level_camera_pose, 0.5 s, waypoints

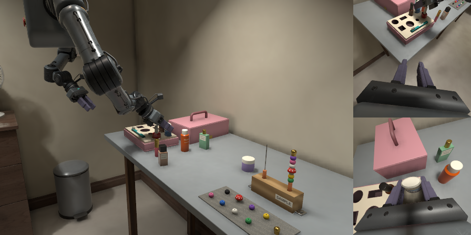R -45 369 1211, 64 67 37, 50 0 -86, 45. L -439 305 1359, 69 68 -26, -35 0 -94, 29. Base. Camera 453, 0 26 97, 100 1 0
R489592553564567537550500414045 L390576590569568474465500406029 B500500500

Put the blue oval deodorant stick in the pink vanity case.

R489592553564567537550500414062
